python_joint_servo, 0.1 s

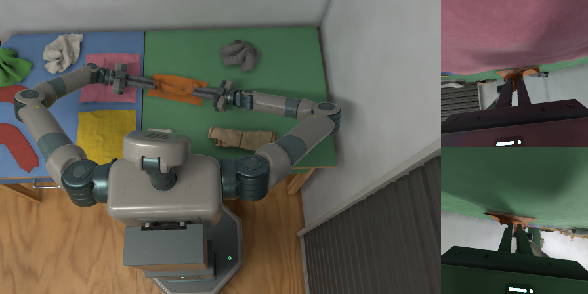R joints 57 48 -97 103 11 5 -134, 585 -63 852, 36 86 -36, -92 39 0, 12. L joints 69 41 -108 71 -7 52 -119, 626 127 853, -4 -93 -36, 100 -4 0, 12. Torso joints 760. Base. Camera -215 -135 2357, 34 -2 -94, -3 -100 1
right.servo_j([0.990, 0.845, -1.693, 1.793, 0.189, 0.096, -2.337])
right.gripper.move(0.012)
left.servo_j([1.205, 0.713, -1.884, 1.235, -0.118, 0.915, -2.075])
left.gripper.move(0.012)
torso.move(0.760)
base.move(0.000, 0.000, 0.000)

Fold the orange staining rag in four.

right.servo_j([0.987, 0.846, -1.691, 1.798, 0.188, 0.093, -2.338])
right.gripper.move(0.018)
left.servo_j([1.204, 0.717, -1.885, 1.242, -0.119, 0.912, -2.075])
left.gripper.move(0.019)
